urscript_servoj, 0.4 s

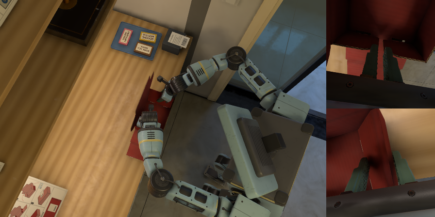R joints 108 34 -102 90 71 -58 56, 603 -153 47, 36 14 -92, 15 -98 -9, 41. L joints 114 13 -105 72 96 -76 -23, 566 57 73, 1 0 -100, -99 -15 -1, 11. Torso joints 446. Base. Camera 392 440 1591, 10 -33 -94, -88 -47 7
servoj([1.8867, 0.5997, -1.7834, 1.5786, 1.2420, -1.0063, 0.9691]) # right
rq_move(160) # right
servoj([1.9942, 0.2225, -1.8359, 1.2609, 1.6834, -1.3329, -0.3999]) # left
rq_move(230) # left
set_torso([0.446])
set_base([0.000, 0.000, 0.0000])

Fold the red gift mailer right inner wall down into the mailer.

servoj([1.8449, 0.6179, -1.8353, 1.6977, 0.8247, -0.9725, 1.2380]) # right
rq_move(188) # right
servoj([1.9995, 0.2222, -1.8398, 1.2608, 1.6916, -1.3343, -0.4027]) # left
rq_move(225) # left
set_base([0.000, 0.000, -0.0001])
